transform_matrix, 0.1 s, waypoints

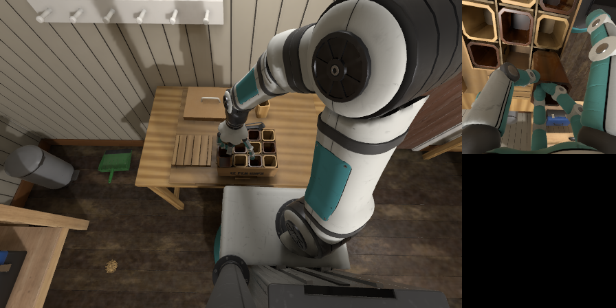R 358 205 204, -8 9 -99, -73 68 12, 7, tips 0 -11 143, 89 -29 145, 6 10 143, -6 10 143, -90 -29 145. Base. Camera 2 190 902, 42 2 -91, 4 -100 0
matrix: -0.683 -0.726 -0.077 0.358 -0.731 0.677 0.088 0.205 -0.011 0.116 -0.993 0.204; gripper: 0.007; thumb: 0.000 -0.011 0.143; index: 0.089 -0.029 0.145; middle: 0.006 0.010 0.143; ring: -0.006 0.010 0.143; little: -0.090 -0.029 0.145
base: 0.000 0.000 0.000

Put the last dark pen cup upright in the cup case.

matrix: -0.677 -0.734 -0.055 0.358 -0.736 0.673 0.071 0.205 -0.015 0.089 -0.996 0.185; gripper: 0.000; thumb: 0.000 -0.003 0.139; middle: 0.003 0.004 0.139; ring: -0.003 0.004 0.139; little: -0.089 -0.029 0.145
